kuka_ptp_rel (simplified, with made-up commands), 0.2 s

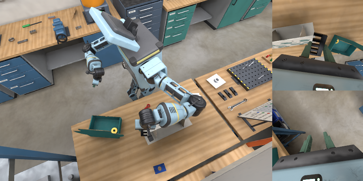R joints 79 22 -85 117 48 -111 117, 405 -94 129, 39 -25 -89, -50 -87 2, 40. L joints 86 109 -56 121 105 -102 78, 238 525 321, 7 -1 -100, 89 -45 6, 39. Torso joints 509. Base. Camera 346 689 1151, -21 -45 -87, -88 48 -4

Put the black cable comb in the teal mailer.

R: PTP_REL {A1 0.03, A2 0.05, A3 0.03, A4 0.05, A5 0.01, A6 -0.01, A7 -0.01}
L: PTP_REL {A1 -0.29, A2 -7.25, A3 2.37, A4 1.81, A5 1.07, A6 -1.80, A7 10.59}
L: GRIP(0.0)
